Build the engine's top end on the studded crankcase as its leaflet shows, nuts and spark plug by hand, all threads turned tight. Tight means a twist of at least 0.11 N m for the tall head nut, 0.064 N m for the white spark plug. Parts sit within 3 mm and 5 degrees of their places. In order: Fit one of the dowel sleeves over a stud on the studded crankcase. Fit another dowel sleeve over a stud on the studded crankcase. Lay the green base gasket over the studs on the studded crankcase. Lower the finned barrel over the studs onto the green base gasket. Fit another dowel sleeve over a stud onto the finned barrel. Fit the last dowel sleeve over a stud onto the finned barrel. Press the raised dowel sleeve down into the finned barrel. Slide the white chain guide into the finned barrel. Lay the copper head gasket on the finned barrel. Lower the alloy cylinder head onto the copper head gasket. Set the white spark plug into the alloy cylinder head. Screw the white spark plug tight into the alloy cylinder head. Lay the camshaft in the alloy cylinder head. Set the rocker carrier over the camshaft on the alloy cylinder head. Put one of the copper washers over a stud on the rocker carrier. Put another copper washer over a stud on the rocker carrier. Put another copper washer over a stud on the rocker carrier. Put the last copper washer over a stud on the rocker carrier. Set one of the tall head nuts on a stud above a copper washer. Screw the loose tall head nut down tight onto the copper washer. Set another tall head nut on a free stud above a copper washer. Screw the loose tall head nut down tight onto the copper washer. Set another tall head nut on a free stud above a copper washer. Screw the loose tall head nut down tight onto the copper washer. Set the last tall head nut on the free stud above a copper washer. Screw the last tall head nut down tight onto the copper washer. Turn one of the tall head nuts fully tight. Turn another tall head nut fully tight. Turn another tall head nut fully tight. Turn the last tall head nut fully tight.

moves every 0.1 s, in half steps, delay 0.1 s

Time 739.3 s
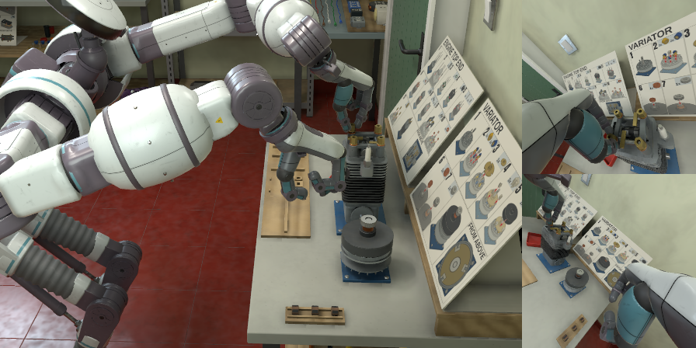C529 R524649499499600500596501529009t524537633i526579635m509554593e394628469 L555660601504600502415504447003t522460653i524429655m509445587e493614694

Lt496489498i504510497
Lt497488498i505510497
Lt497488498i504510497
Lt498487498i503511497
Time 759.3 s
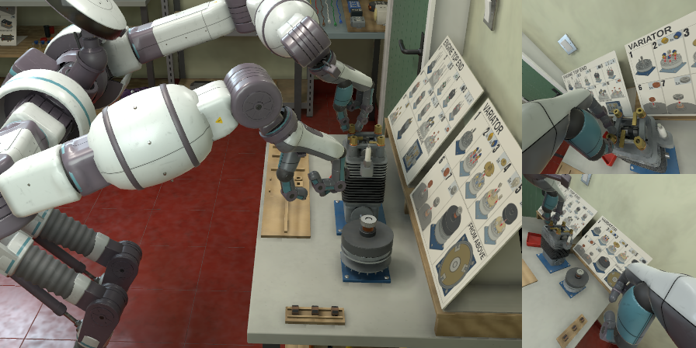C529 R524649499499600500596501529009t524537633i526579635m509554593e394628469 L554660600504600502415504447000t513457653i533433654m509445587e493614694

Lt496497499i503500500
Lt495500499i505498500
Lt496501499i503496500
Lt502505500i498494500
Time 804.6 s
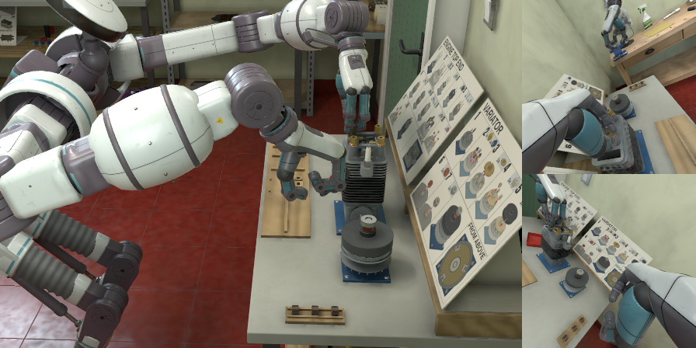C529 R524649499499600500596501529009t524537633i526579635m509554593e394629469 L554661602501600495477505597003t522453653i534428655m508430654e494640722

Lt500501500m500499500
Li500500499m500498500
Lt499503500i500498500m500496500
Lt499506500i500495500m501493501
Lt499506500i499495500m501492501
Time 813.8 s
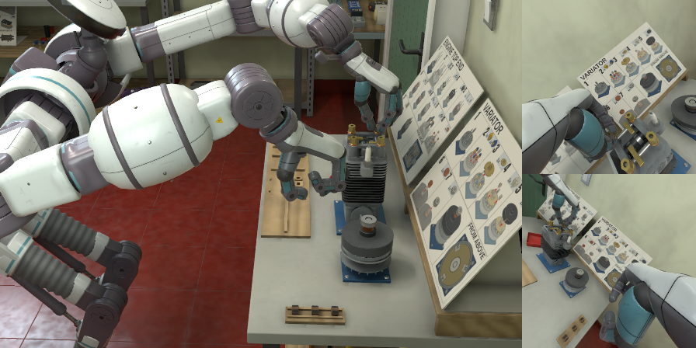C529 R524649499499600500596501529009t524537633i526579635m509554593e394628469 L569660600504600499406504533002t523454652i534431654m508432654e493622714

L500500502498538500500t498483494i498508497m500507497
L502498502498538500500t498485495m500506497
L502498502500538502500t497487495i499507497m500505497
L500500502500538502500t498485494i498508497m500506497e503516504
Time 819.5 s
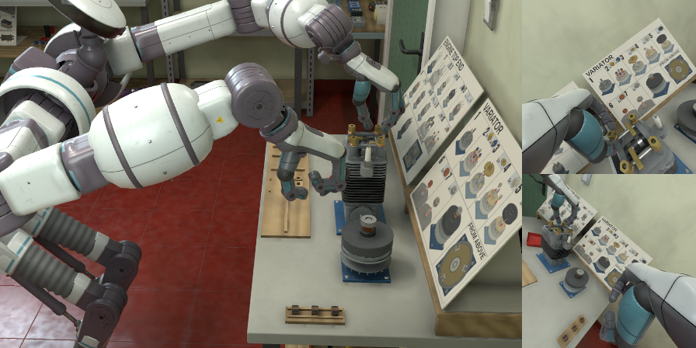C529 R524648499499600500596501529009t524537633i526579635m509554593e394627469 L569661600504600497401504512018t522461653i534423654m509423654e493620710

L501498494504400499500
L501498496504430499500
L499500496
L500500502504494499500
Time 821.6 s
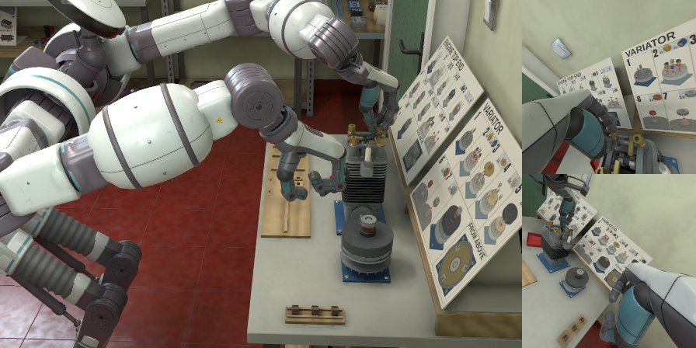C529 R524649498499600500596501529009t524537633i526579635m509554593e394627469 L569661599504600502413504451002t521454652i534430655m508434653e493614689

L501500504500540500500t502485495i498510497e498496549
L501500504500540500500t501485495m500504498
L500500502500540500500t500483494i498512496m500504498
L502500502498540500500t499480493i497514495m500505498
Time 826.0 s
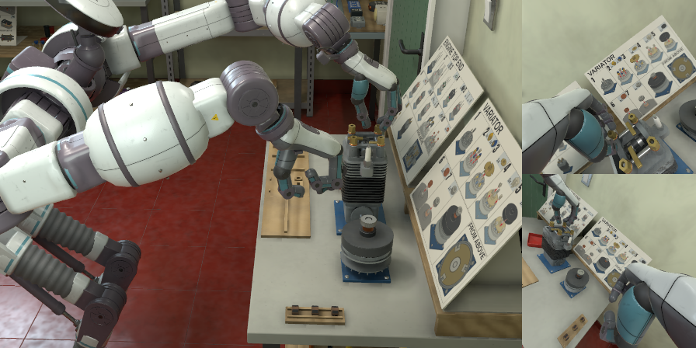C529 R523648499500600500596500528009t524537633i526579635m509554593e394627469 L570659601505600499402505517027t522461653i534425654m510404660e493619710

Li500498501m499521497
Lt501494499m499531496
Lt501494499m499529494
L498498500t501494499i500499500
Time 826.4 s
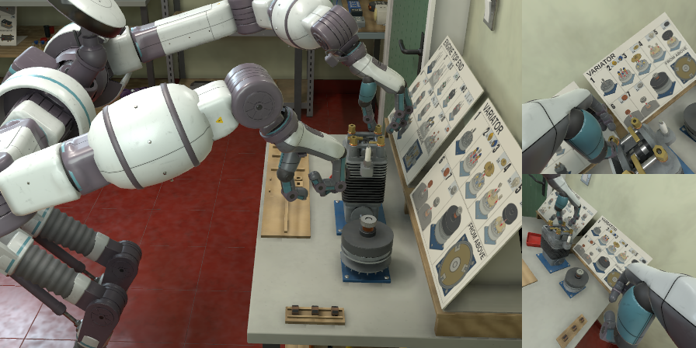C529 R524648499499600500596501529009t524537633i526579635m509554593e394627469 L572660600504600499402504517026t521464654i533424655m510413658e493620709

L488498500
L480496500t501495498
L482494500t501496499
Lt501500500
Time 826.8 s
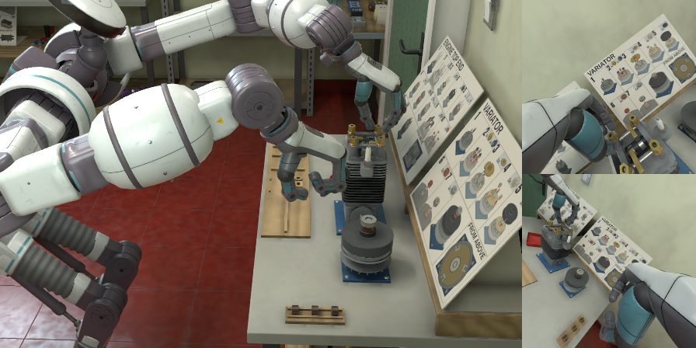C529 R524649499499600500596501529009t524537633i526579635m509554593e394627469 L569660600504600499402504517016t521459653i533423655m509422655e493620711

Lt500502501
Lt500503501
hold
Lt499500500m500501500
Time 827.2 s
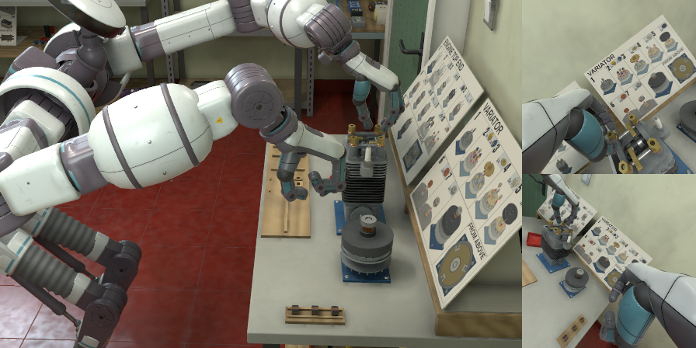C529 R524649499499600500596501529009t524537633i526579635m509554593e394627469 L569660600504600499402504517018t522461653i533423655m509422655e493620711

L500500500t500496500i500504500m500505500
Lt500494500i500505500m500506500
Li500501500m500506500
Lt500495500i500499500m500506500
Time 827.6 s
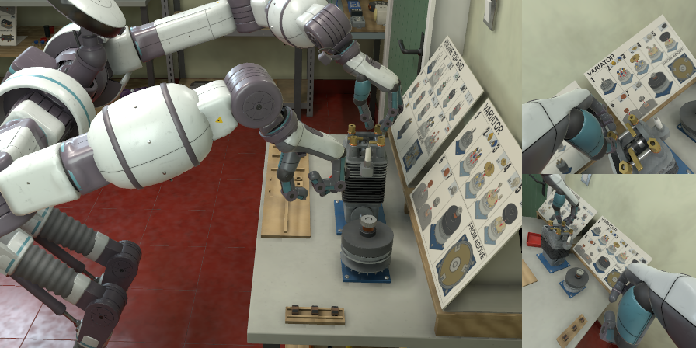C529 R524649499499600500596501529009t524537633i526579635m509554593e394627469 L569660600504600499402504517011t522457653i534425655m509427655e493620711

Lt500495500m500506500
Lt500496499i500504499m499503499
Lt501488495i499509497m499506496
Lt502480492i498513496m499510494
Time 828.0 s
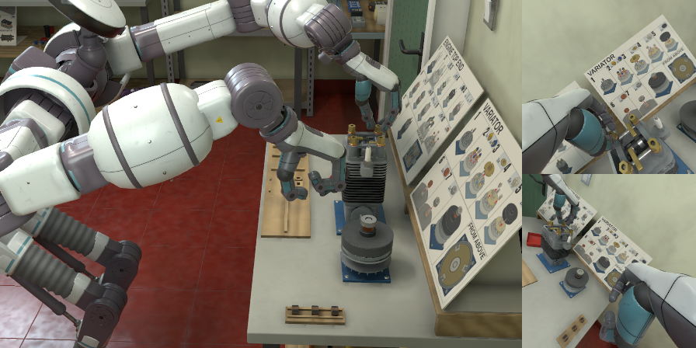C529 R524649499499600500596501529009t524537633i526579635m509554593e394627469 L569660600504600499402504517007t522454654i534424655m509430655e493620711

Lt502482493m499508495
Lt502486495i498509497m500505497
Lm500502499
Lt502484494i498512496
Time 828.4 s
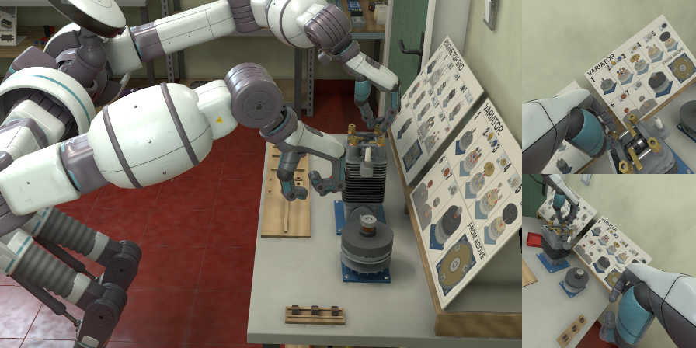C529 R524648499499600500596501529009t524537633i526579635m509554593e394627469 L569660600504600499402504517000t522452652i534425655m508437650e493620711

Lm500497502
L502500500500510500500t502482493i497513495m500498501
L502500500500526500500t503480492i497514495m500499501e498508521
L502502502500536500500
L504502501498540500500t503481493i497514495
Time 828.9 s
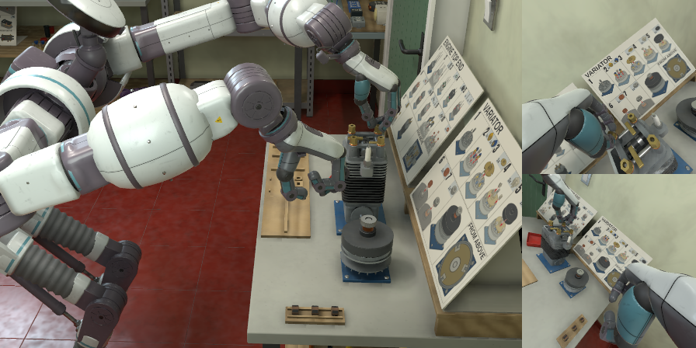C529 R524648499499600500596501529009t524537633i526579635m509554593e394627469 L568659600504600499403504526000t521451652i534426654m508438650e493620713

L504510501498540502500t501490496i499506498m500504498
L504510501500540502500t501490496m500505498e500526520
L504510501500540500500i499507498e501524516
L504510501500540500500m500505498e503530514
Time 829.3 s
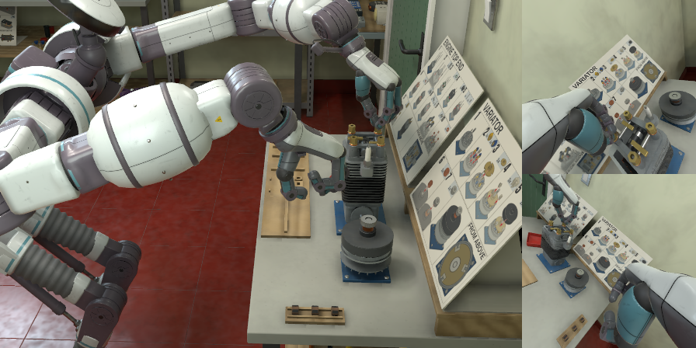C529 R524648499499600500596501529009t524537633i526579635m509554593e394627469 L569658601504600497415505552000t523443649i534431653m508436652e493625717

L504510501500540502500e505526503
L506512501500540502500
L504512499500530500500
Lt500488495
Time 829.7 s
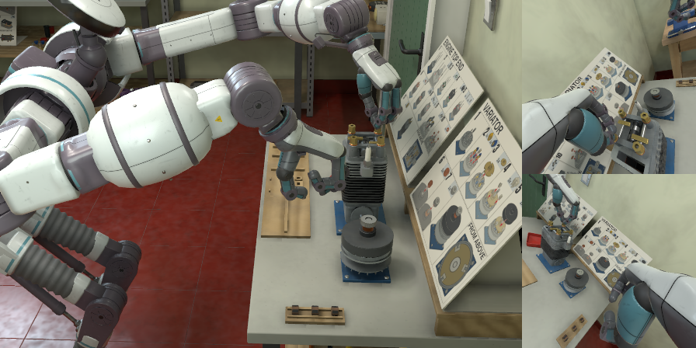C529 R524648499500600500596500529009t524537633i526579635m509554593e394627469 L569658601503600496436505577000t523444650i534432653m509437652e494630718

L504512499500504502500
hold
hold
L504512499500502500500
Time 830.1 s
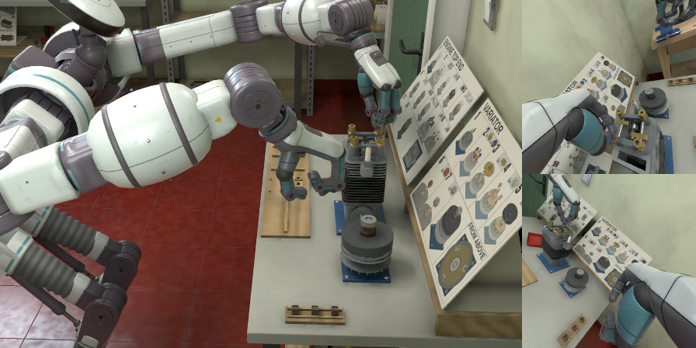C529 R523648499499600500596500529009t524537633i526579635m509554593e394627469 L569658601503600496439505579000t523444650i534432653m509437652e494631718

L504512499500514500500
L504512501500528500500
L504512501500536502500
L504512499500536502500
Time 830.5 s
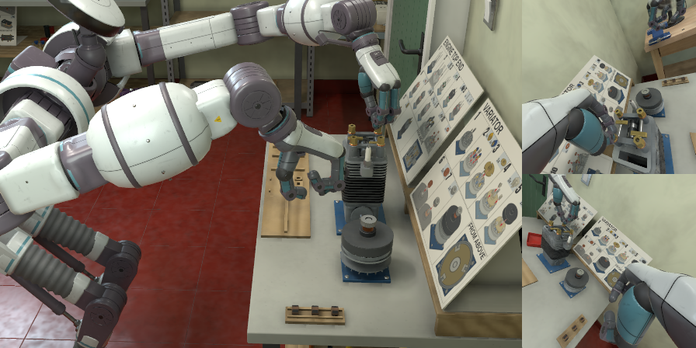C529 R523648499500600500596500529009t524537633i526579635m509554593e394627469 L569658601503600496447505585000t523443650i534432653m509437652e494633717

L504512499500536502500
L504510499500536502500t498511503i500499501m501498503e507514474
L504510499502536500500i500501501e506512470
L504512499502536500500e507508466
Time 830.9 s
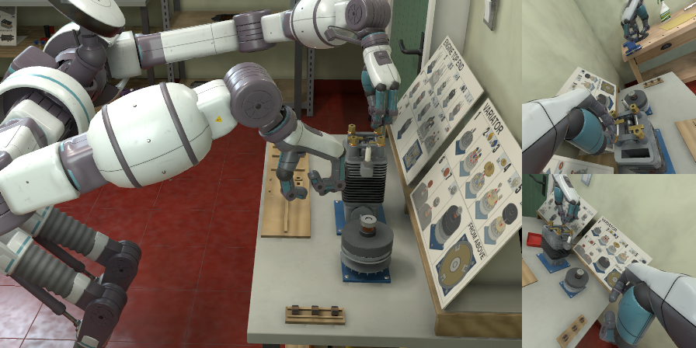C529 R524648499500600500596500529009t524537633i526579635m509554593e394627469 L570658601501600495471505596000t523444650i534431653m509437652e496637712

L502510500500536502500t498506502i500503500
L502510502500536502500t499503501i500504500
L502510500502536502500t500493498i499503499m500500501
L502510500502534502500t501483495i498508497m499504499
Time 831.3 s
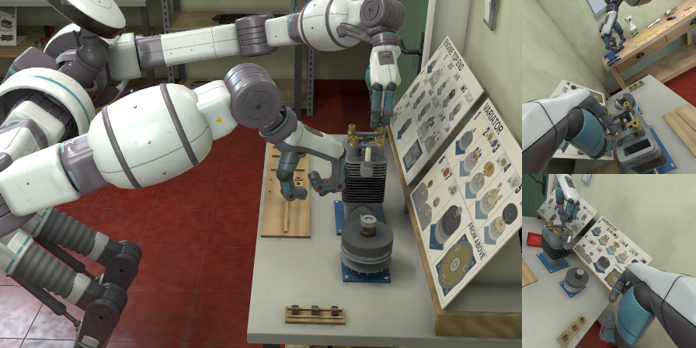C529 R524648499499600500596501528009t524537633i526579635m509554593e394627469 L570658601501600494497506600000t522455653i534432655m509439652e497638705

Lt502477491i497511495m499506497
L502510502502506502500t502482494i498508497m499505498
Lt501485494
Lt501485494
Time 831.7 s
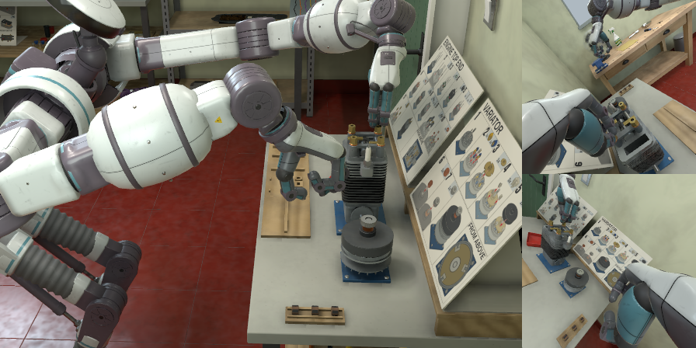C529 R523648499499600500596500529009t524537633i526579635m509554593e394627469 L570658601499600495513505599000t523448651i533436653m508441652e498638698

L502502500500500500500t501484494i498507497
Lt501483493i498508497m500506497
hold
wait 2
Lt501485494i499507497m499505497
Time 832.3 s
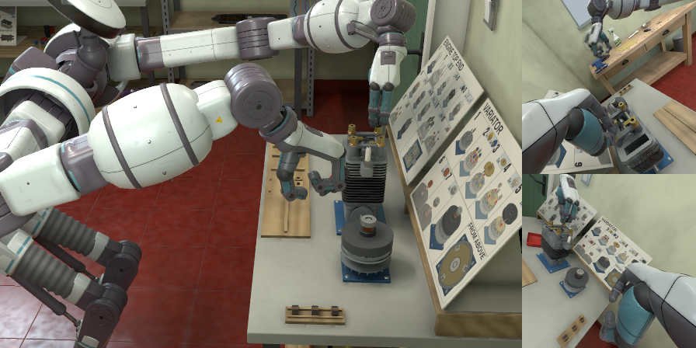C529 R524648499499600500596501529009t524537633i526579635m509554593e394627469 L570658601499600495513505599000t523447651i533436654m508441652e498638698

Lt500493497i500501499m500498500
Lt499506501i501492501m501488502
Lt499514502i501490501m501484502
Li501489501m501487502
Li500493500m501486503
Lm501488503
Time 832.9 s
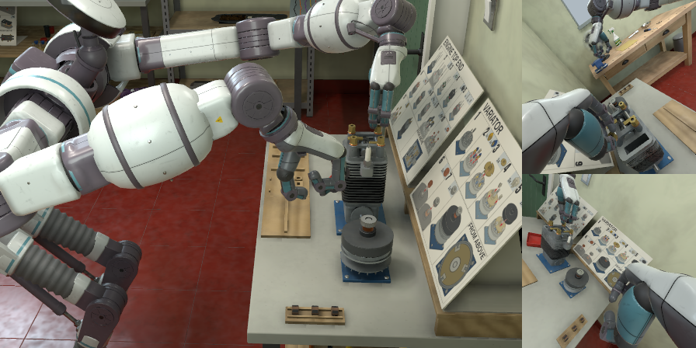C529 R524648499499600500596501529009t524537633i526579635m509554593e394627469 L570658601499600495512505599010t522458653i534426654m509430652e498638698

Lm500496501
Lm500501500
hold
hold
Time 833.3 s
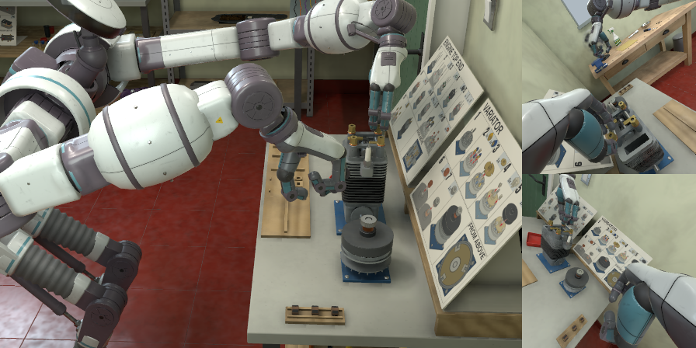C529 R524649499499600500596501529009t524537633i526579635m509554593e394627469 L570659601499600495513505599019t522461653i534422654m509421654e498638698

hold
L500500498500464500500e494492550
L498500498500430500500
L495498503498418498500e484470593
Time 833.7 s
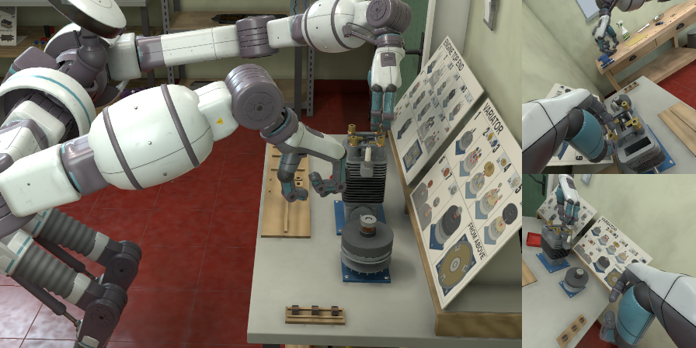C529 R524649498499600500596501529009t524537633i526579635m509554593e394627469 L570659600500600496495504600019t522461653i534422654m509422654e497638702

L494500501498420498500
L496498499498422498500
L497502495498422498500
L497502496498422498500
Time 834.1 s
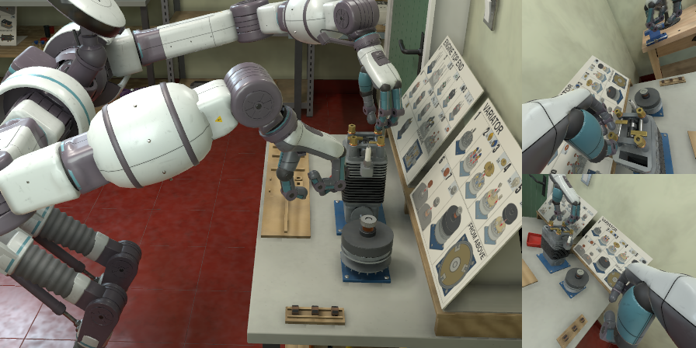C529 R524649499499600500596501529009t524537633i526579635m509554593e394627469 L569658601502600496435504576019t522461653i534422654m509422654e493627718

L497500496500420498500e494462489
L497498496500416498500
L499500494500412498500
L501498494502406498500
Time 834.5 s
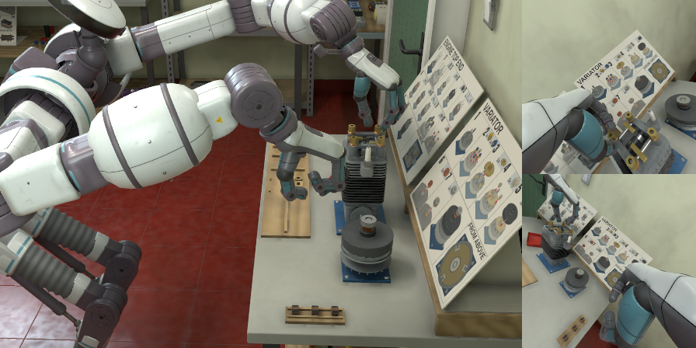C529 R524649499499600500596501529009t524537633i526579635m509554593e394628469 L569658600504600497405505532019t522461653i534422654m509422654e492622715

L501500494502400500500
L501500494504398499500e499466384
L501500494504408499500
L499498496504444499500
